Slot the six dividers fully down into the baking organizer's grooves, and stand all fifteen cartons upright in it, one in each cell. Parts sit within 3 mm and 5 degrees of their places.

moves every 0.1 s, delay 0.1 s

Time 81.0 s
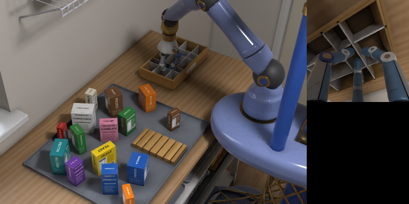C540 R521807660498600497400498503018t500483647i515508647m486508647e555693607

R501482482500502500500t500488500i510506500m490506500
R501486469500503499500t500491500
R501490457500505499500
R501493450499506499500
R502494448499506499500
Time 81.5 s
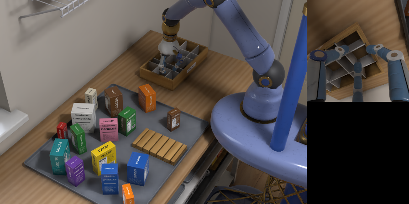C540 R521798644498600498400498509041t500471647i525514647m475514647e559683596

R502495448500506499500
R502495448500506499500
R502495448499506499500
R502496448499506499500e512490472
R502496448499506499500e513492473
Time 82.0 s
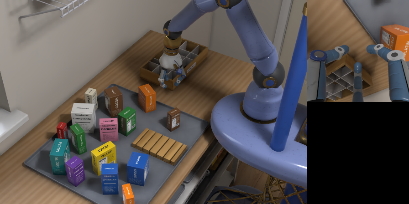C540 R522795616499600499402499520042t500471647i525514647m475515647e566675580

R502496448499506499500
R502496448499506499500
R501497449500506499500
R501498452500505499500
R502499457499504499500
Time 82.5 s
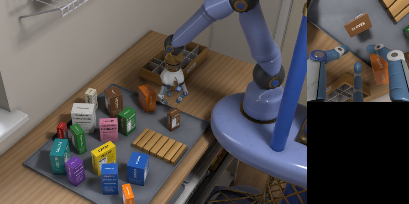C540 R523793587500600500405500531042t500471647i525514647m475515647e574670567

R501500467499504499500
R501502478
R500502489499501500500
hold
hold
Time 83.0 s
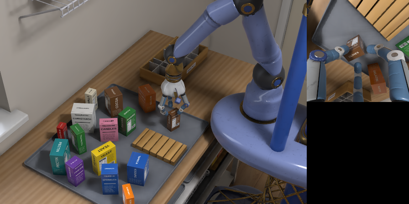C540 R524794574500600499407501536042t500471647i525514647m475515647e576670561

R500507500500500500500
R500514500t500503500i497499500m503498500
R500516501t500508500i492496500m508495500
R500514501t500512500i489494500m511494500
R500508500t500503499i496497498m504498498
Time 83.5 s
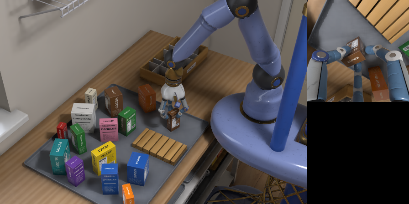C540 R524800574501600499407501536032t500476647i521512647m479512647e572672561

Rt500504497i494496496m507495496
Rt500507496i492495495m510492494
hold
Rt500506498i495498498m507494497
R500498500t500505498i497499499m505495497
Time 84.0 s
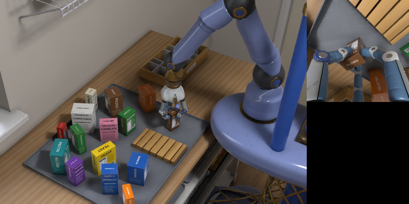C540 R524801574501600499407501536024t500478646i515508644m482511646e570672561

R500493500
R500486500m505494497
R500482500
R500482500
R500489500
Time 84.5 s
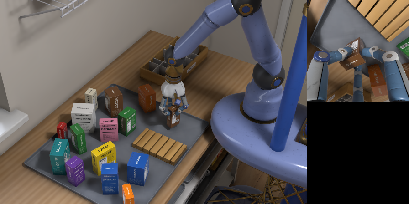C540 R524796574500600499407500536025t500478646i515509645m482511646e575670561

R500496500
hold
hold
R499496508500503500500
R497492518500507500500
R495490530500511500500
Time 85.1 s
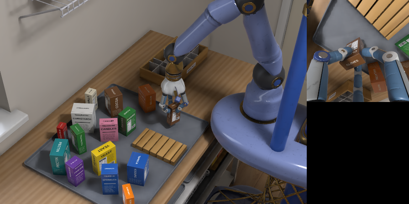C540 R524793575500600499407501536025t500478646i515509645m482511646e577669562

R493491539500514500500e492502506
R492493545500516500500e487504506
R492494547500517500500
R492494548500518500500i498498499m505493497
R492494548500518500500
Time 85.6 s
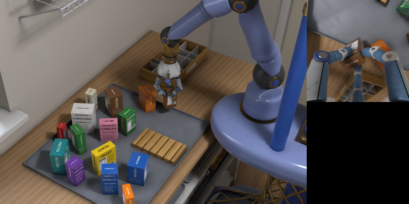C540 R520788597500600499421501561025t500478646i515509645m482511646e573671567

R492494548500517500500
R492495548500517500500
R491495549501518500500
R491495549501518500500
R492494548500517500500
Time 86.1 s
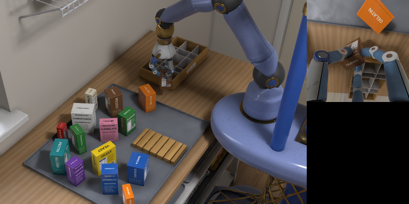C540 R515785623501600498445502584025t500478646i516509645m481510646e562677575

R492494548500517500500t500507498i497498499
R492495548500517500500t500508497i496497498m507492496
R492496548501517500500i495496498m508492496e480524524
R492497548501518500500t500508497
R491498547500518500500
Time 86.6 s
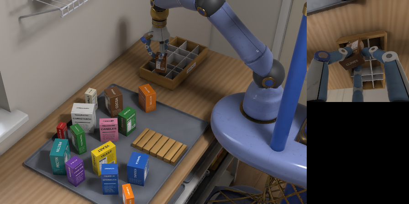C540 R511783650501600497476503597024t500478646i515508645m481510646e551688588

R492501545500516500500
R493505539501514500500
R495508527501510500500
R497510515501505501500
R499507506501502501500i497498498m506493496
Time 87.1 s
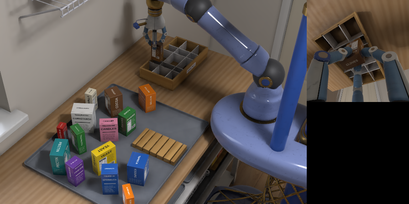C540 R507784672502600496504504600024t500478646i515508645m481510646e545702604

Rt500506498i499499500m504494498
hold
Ri499499499
R500500500
R500504500
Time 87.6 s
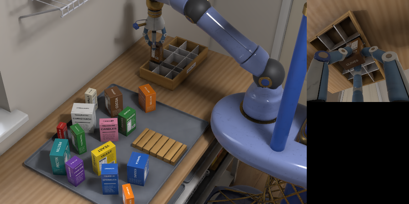C540 R507786673501600497506503600025t500478646i516509645m481510646e545704605

R500509500501499500500
R500512500
R500514500
R500518500
R500521500t500505498i499499500m504495498
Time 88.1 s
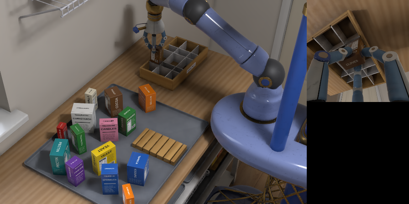C540 R507791673501600498505502600025t500478646i516509645m481510646e544705606

R500519500500500500500t500502499m501498499
R500515500t500499500i501500500m499500500
R500508500t500499500i501501500m499501500
R500502500t500498500i502501500m499501500
Rt500498500i503502500m498501500
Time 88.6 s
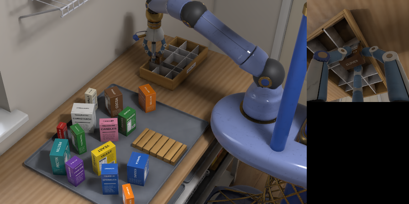C540 R507800673501600497505503600028t500477646i516509645m480511647e542709607

Rt500494500i506504500m495503500
Ri507504501m495503500
Ri506504501
Ri504503501
hold
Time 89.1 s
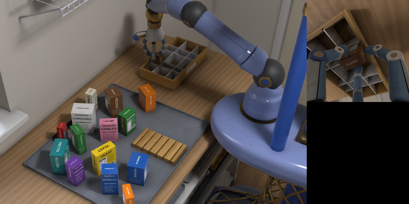C540 R507800673501600497505503600041t500470646i523513646m475514647e542709607

R500498500i502501501
R500489500
R500480498i500499500m501500500
R500479491t500501500i499500500
R501483481500499500500i499500500e501484480
